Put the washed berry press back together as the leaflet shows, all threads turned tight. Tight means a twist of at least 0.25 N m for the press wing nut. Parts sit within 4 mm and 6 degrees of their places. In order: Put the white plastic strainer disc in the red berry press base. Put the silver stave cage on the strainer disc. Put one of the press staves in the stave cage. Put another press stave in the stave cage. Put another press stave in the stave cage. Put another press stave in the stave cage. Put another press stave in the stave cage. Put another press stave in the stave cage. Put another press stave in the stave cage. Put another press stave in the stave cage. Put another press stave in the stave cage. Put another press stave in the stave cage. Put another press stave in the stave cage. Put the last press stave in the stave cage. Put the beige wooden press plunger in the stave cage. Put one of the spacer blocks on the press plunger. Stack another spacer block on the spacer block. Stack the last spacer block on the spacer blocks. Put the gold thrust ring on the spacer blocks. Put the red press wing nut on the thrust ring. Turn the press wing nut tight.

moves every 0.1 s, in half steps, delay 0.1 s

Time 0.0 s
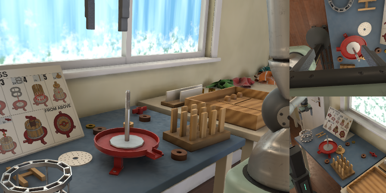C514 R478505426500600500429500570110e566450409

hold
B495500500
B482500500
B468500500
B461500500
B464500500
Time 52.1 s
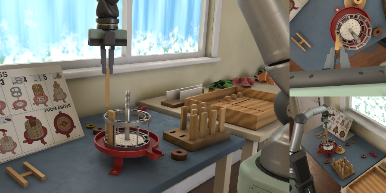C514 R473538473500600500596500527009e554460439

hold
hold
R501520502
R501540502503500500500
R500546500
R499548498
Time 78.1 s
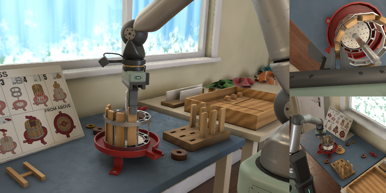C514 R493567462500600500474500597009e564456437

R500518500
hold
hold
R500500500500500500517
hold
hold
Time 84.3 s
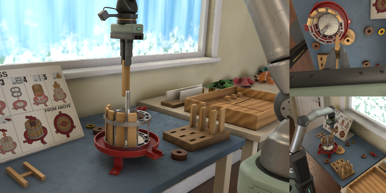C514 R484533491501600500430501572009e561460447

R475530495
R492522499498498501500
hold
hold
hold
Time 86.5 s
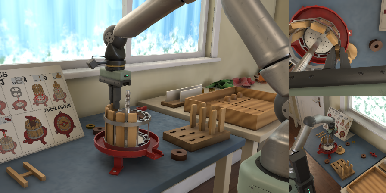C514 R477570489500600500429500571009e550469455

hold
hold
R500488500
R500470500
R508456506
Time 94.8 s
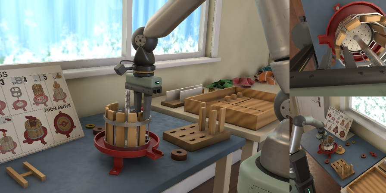C514 R501570466500600500429500570026e567456441

R505460506
R517454517500502500500
R533464535500502500503
R552488551500502500500
R565506563500504500500
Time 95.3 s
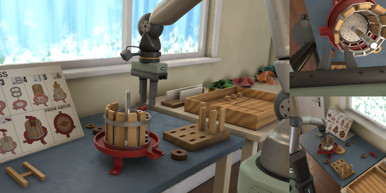C514 R506560472500600500430500571029e573453437

R574510574
R580510579500502500500
R581512581499504498500e522502524
R580510579e521504529
R579510580502504499500
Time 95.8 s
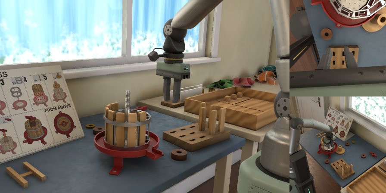C514 R527563493500600499432501573029e579453440

R579512580502504499500
R581512581500504500500
R581510581
R580510579502504499500
R572514573502504499500
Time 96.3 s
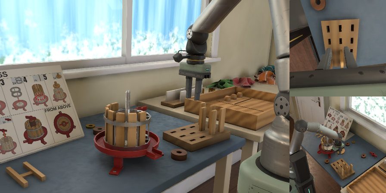C514 R549566516500600499435501576029e583455450

R561520562
R543526543500502500500
R523534522
R509530508
R501514502
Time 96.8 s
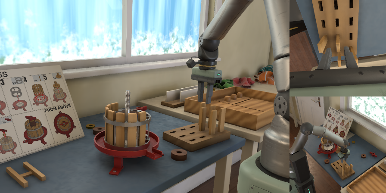C514 R561573528500600499436501577029e585460460

hold
R500500500
hold
R500500500500502500500
hold
hold
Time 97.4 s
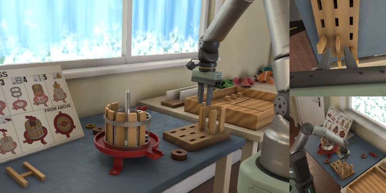C514 R561574528500600499437501577029e585460461

R500518500e506506511
R500536500503500500500
R501538502
R499530498500500500471
R500518500
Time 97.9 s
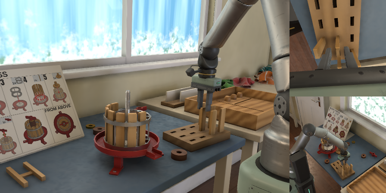C514 R561581528500600500437500578029e585462464

hold
hold
R498498501
R500482500
R500464500
R499454498
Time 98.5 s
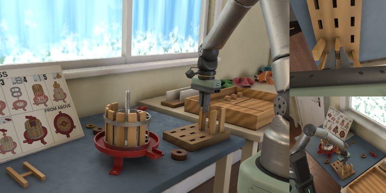C514 R561581528500600500437500578009e585462465

R493452498500502500500
R480448491500506500500
R459448482500510500500
R433450472500510500500
R417454465499512498500
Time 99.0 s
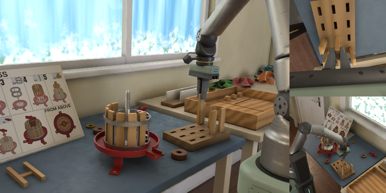C514 R556567526500600500440500580009e585458456

R409458461499514498500
R405456459500512500500
R406456458500512500500
R406456458498514501500
R405456459498514501500
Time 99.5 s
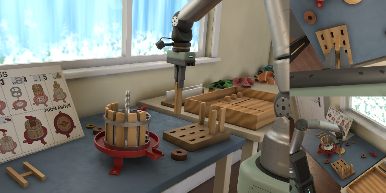C514 R531554515501600500450500587009e578456449

R405454459500512500500e479502496
R405456459500512500500
R407456459500512500500
R403456458498512501500
R407458459500514503500
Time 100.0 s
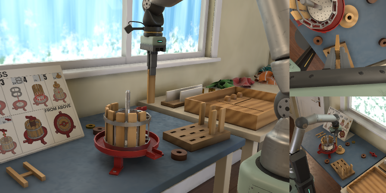C514 R505542503501600500462500592009e571457447

R420468465501512502500
R435482471500510500500
R458506483500508500500
R479526494500506500500
R493522498
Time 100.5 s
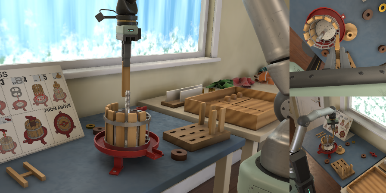C514 R485535494500600500472500596009e561460448

hold
hold
hold
hold
R500520500
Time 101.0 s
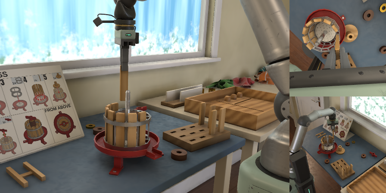C514 R484538494500600500473500596009e560461448

R500540500500502503500
R500548500
R502550499500500500500
R500566500e490512519
R500582500e486516524
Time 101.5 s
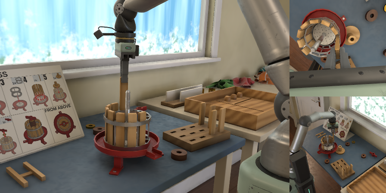C514 R484550493500600500474500596009e559462450

R500580500
R499568498
R500552500
R500536500
R502518499
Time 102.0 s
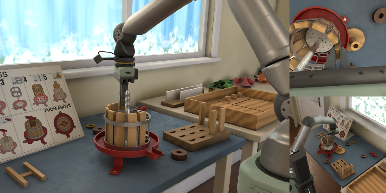C514 R484569494500600500474500596009e554466455

hold
R500500500
hold
R500500500500500500517
hold
hold
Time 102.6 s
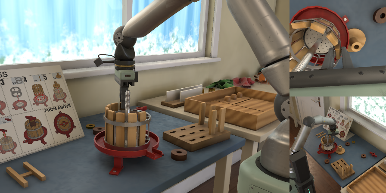C514 R485570494500600500474500596026e554467455

hold
R500496500
R500484500
R500468500
R510458502500496500500
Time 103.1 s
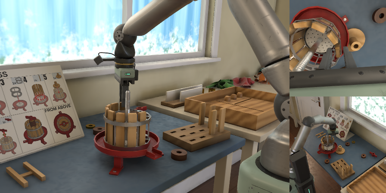C514 R485567494499600500474500596026e554466455

R525456505500492500503
R550472514500490500500
R575494522500490500500
R595506528500488500500
R608510528499486498500
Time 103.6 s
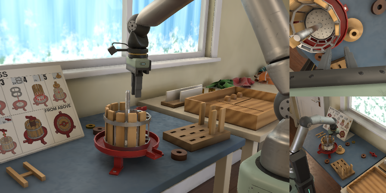C514 R498561497499600500466500594029e563461452

R612510530499486498500
R613512531500488500500
R613512531500488500500
R613510531500486500500e546490493
R613510531502486499500e543492496
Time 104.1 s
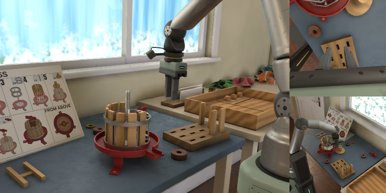C514 R529564506499600500454500589029e576456448

R615510530500486497500
R612512530499486498500
R611512531500486500500
R597516527500488500500
R577522522500490500500
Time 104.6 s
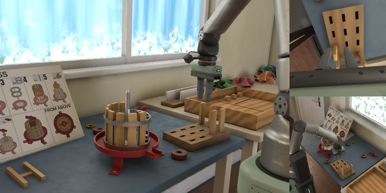C514 R560567515499600500442500582029e587454448

R548532515502492499500
R523536507502492499500
R507524502
hold
hold
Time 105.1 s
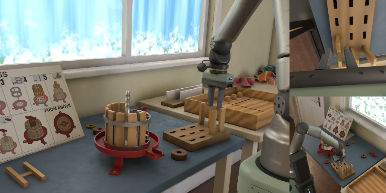C514 R569574518500600500437500578029e589456453

hold
hold
R498518501499500498500
R498536501499498498500
R500538503
R501530502500500500471
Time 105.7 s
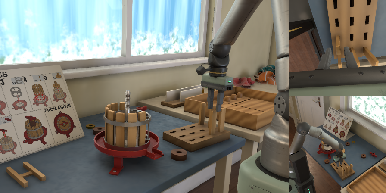C514 R569578518500600499437501577029e588457456

R500518500
hold
hold
R500498500
R500480500
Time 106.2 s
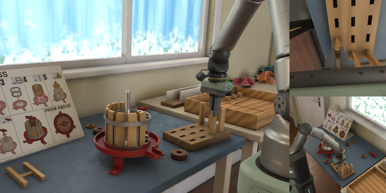C514 R569582518500600500437501577009e588458459

R500460500
R500454500500498500500
R495454497500494500500
R477448485500490500500
R457444473500484500500
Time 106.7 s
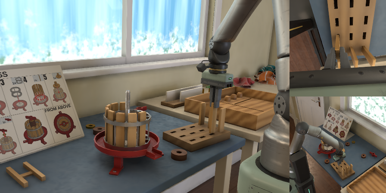C514 R569573518500600500435500576009e589456452

R435446458500480500500
R417448446500480500500
R409450440498480501500
R409450440498478501500
R409448440500478500500
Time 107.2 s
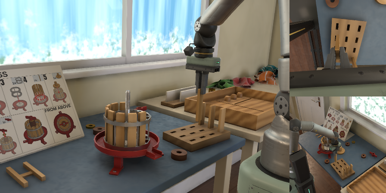C514 R550558506500600500423500563009e587451438

R408448438500478500500
R408450438497478500500
R409450440497478500500
R409450440498478501500
R412452440498478501500
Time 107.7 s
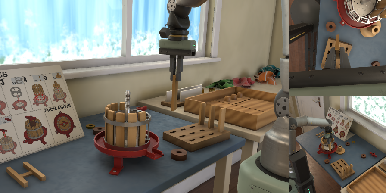C514 R525543488501600500411501545009e584450430

R420460446500480500500e489502509
R433474456500482500500
R457502473498484501500
R476524483498488501500
R492522494501494502500
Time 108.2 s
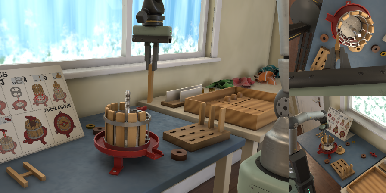C514 R506535475501600499404501528009e581451432

R499506498501498502500
hold
hold
hold
R500516500
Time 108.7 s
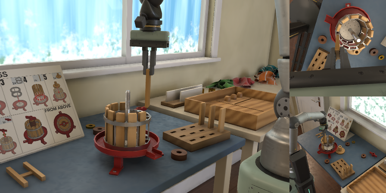C514 R505538474500600500403500525009e580451433

R500534500
R503542500
R503544500
R502548499
R499554498
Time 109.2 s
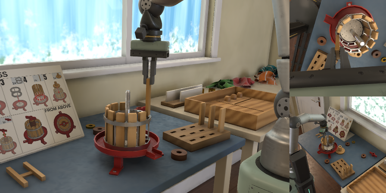C514 R505546474500600500403500525009e578452435

R500566500
R500576500
R500566500
R502550499
R502536499
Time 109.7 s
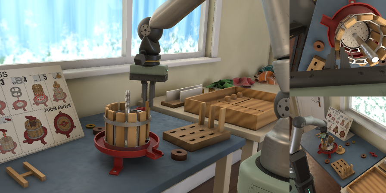C514 R505564474500600500403500525009e573455443

R500528500
R500514500e497506515
hold
hold
hold
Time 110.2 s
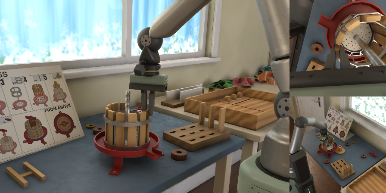C514 R505570474500600500403500525009e571456446

R502502499500500500517
hold
hold
hold
R500496500
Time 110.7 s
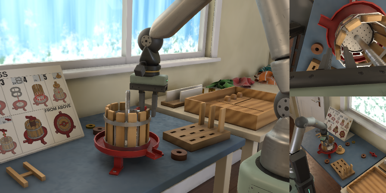C514 R505571473500600500403500525026e571456446

R498484501
R500468503
R503456503500504500500
R506450508500508500503
R523446528500514500500
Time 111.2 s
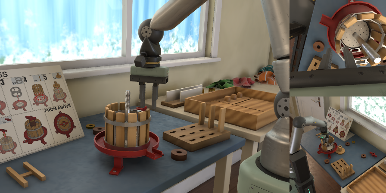C514 R505563474500600500404500527026e573455443

R542450551500520500500
R557474570500520500500
R565502579499518498500
R570516585499518498500
R572520588500518500500
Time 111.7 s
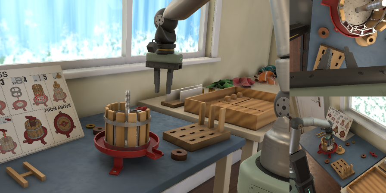C514 R519556491500600499410501543029e579453440

R572518588500518500500
R572518585502518499500e516512541
R572520585502518499500
R572518588502518499500
R571518587500518500500
